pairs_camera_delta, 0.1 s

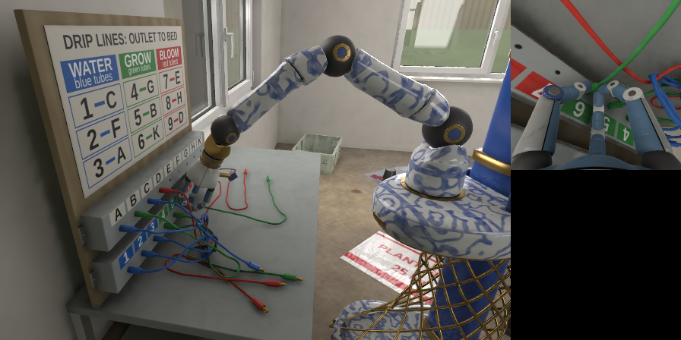R -186 96 923, -45 78 44, -4 48 -88, 6, tips 0 -15 146, 9 7 145, -2 7 142. Base. Camera 529, 0 -92 -40

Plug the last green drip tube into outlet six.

position x=+0 y=+1 z=-1 rotation rx=+0.1 ry=-0.5 rz=+0.5 grip=+3 thumb thumb_x=+0 thumb_y=+19 thumb_z=-10 index index_x=-22 index_y=-14 index_z=-17 middle middle_x=+13 middle_y=-12 middle_z=-11 | base forward=+0 left=+0 turn_left=+0.0
